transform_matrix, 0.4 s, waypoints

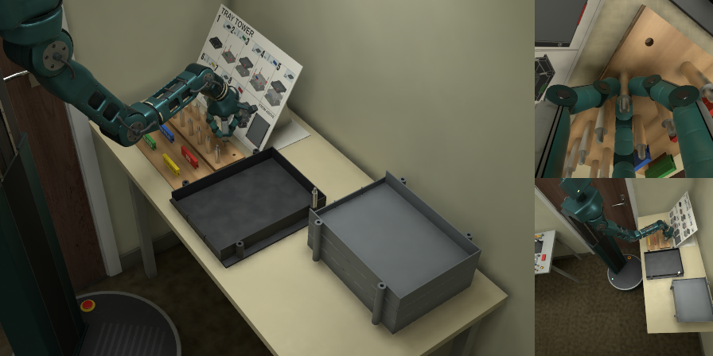R 371 405 64, 0 0 -100, -74 -67 0, 10, tips 0 -13 152, 12 7 152, -11 7 153. Base. Camera 650 -1141 1363, -7 73 -68, 100 10 0
matrix: 0.673 -0.739 -0.003 0.371 -0.739 -0.673 0.005 0.405 -0.006 -0.001 -1.000 0.064; gripper: 0.010; thumb: 0.000 -0.013 0.152; index: 0.012 0.007 0.152; middle: -0.011 0.007 0.153
base: 0.000 0.000 0.000

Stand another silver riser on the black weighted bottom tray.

matrix: 0.673 -0.739 -0.003 0.370 -0.739 -0.673 0.005 0.405 -0.005 -0.001 -1.000 0.074; gripper: 0.000; thumb: 0.000 -0.001 0.146; index: -0.005 -0.003 0.142; middle: 0.006 -0.003 0.142
